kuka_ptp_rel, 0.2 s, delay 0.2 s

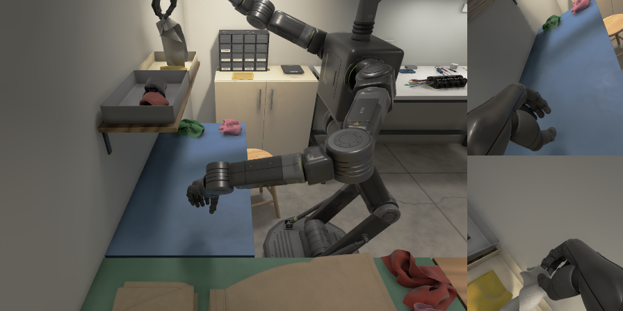R joints 111 17 -59 32 68 -76 -7, 694 -216 1375, 24 -2 -97, 92 32 22, 1, tips 17 43 121, 21 59 125, 4 59 124, -13 55 122, -27 58 110. L joints 69 62 -86 73 123 -52 -67, 504 364 913, 2 -4 -100, -50 86 -5, 25, tips 15 -27 124, 21 -66 126, 4 -67 125, -13 -67 122, -27 -69 109. Torso joints 369. Base. Camera 430 1033 1538, -1 -84 -55, -100 1 0

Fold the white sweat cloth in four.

R: PTP_REL {A1 -0.87, A2 0.45, A3 0.27, A4 0.46, A5 0.14, A6 -0.15, A7 0.16}
R: GRIP(0.0)
L: GRIP(24.7)
